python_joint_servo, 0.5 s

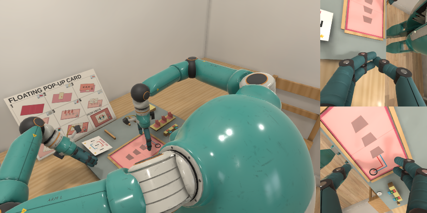R joints 92 35 -74 109 -95 91 -59, 371 -9 919, 1 -4 -100, 88 -47 2, 89, tips 0 -56 146, 12 50 147, -12 49 147. L joints 56 66 -37 94 -65 97 -134, 399 230 946, -37 -50 -78, -91 1 42, 0, tips 0 7 145, 12 -3 146, -12 -3 146. Torso joints 472. Base. Camera -159 411 1528, 60 -58 -55, -71 -70 -3
right.servo_j([1.607, 0.612, -1.288, 1.910, -1.651, 1.581, -1.031])
right.gripper.move(0.089)
right.move_thumb(0.000, -0.056, 0.146)
right.move_index(0.012, 0.050, 0.147)
right.move_middle(-0.012, 0.049, 0.147)
left.servo_j([0.976, 1.144, -0.651, 1.644, -1.130, 1.689, -2.342])
left.gripper.move(0.000)
left.move_thumb(0.000, 0.007, 0.145)
left.move_index(0.012, -0.003, 0.146)
left.move_middle(-0.012, -0.003, 0.146)
torso.move(0.472)
base.move(0.000, 0.000, 0.000)

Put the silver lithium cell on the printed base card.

right.servo_j([1.552, 0.734, -1.262, 2.054, -1.649, 1.593, -0.475])
right.gripper.move(0.053)
right.move_thumb(0.000, -0.041, 0.140)
right.move_index(0.012, 0.027, 0.131)
right.move_middle(-0.012, 0.026, 0.131)
left.move_thumb(0.000, 0.006, 0.144)
left.move_index(0.012, -0.001, 0.146)
left.move_middle(-0.012, -0.002, 0.146)
